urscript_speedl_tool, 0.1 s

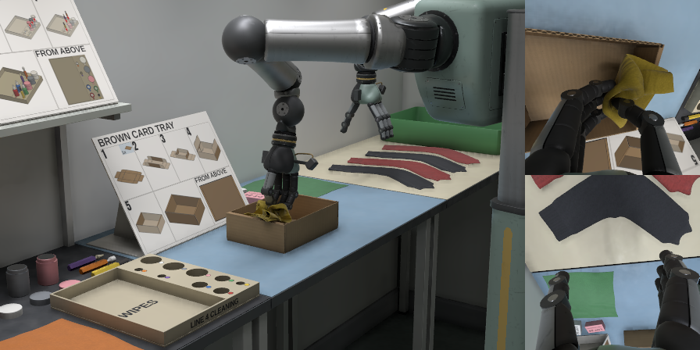R 305 492 2446, 0 100 1, 79 0 -61, 126, tips 0 -76 145, 23 75 146, 0 74 146, -23 75 146. L 22 564 1891, -15 96 -22, -58 -27 -77, 1, tips 0 6 143, 23 -4 144, 0 -13 147, -23 -5 144. Base. Camera 646, 0 25 97, 100 1 0

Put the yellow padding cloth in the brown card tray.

speedl(in_tool([0.000, 0.000, 0.000, 0.00, 0.00, 0.00]), a=5) # right
rq_move(0) # right
set_thumb([0.000, 0.000, 0.000]) # right
set_index([0.000, 0.000, 0.000]) # right
set_middle([0.000, 0.000, 0.000]) # right
set_ring([0.000, 0.000, 0.000]) # right
speedl(in_tool([0.003, -0.049, 0.033, -0.17, 0.02, 0.01]), a=5) # left
rq_move(255) # left
set_thumb([0.000, 0.000, 0.000]) # left
set_index([0.000, 0.000, 0.000]) # left
set_middle([0.000, 0.000, 0.000]) # left
set_ring([0.000, 0.000, 0.000]) # left
set_base([0.000, 0.000, 0.00])
